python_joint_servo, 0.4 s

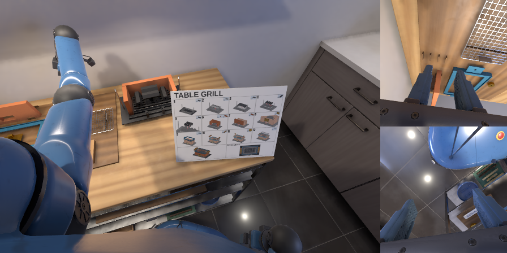R joints -1 -44 143 0 -99 1, 175 -215 780, 0 1 -100, 0 100 1, 94. L joints 37 68 36 -28 -100 77, 563 704 1024, -24 41 -88, -87 -49 1, 38. Torso joints 613. Base. Camera 103 15 1529, 57 14 -81, 24 -97 0
right.servo_j([-0.013, -0.767, 2.498, 0.004, -1.731, 0.012])
right.gripper.move(0.094)
left.servo_j([0.641, 1.191, 0.633, -0.496, -1.740, 1.339])
left.gripper.move(0.038)
torso.move(0.613)
base.move(0.000, 0.000, 0.000)

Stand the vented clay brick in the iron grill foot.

right.servo_j([-0.024, -0.769, 2.499, 0.002, -1.730, 0.023])
left.servo_j([0.643, 1.192, 0.629, -0.494, -1.737, 1.338])
base.move(-0.031, 0.054, 0.000)
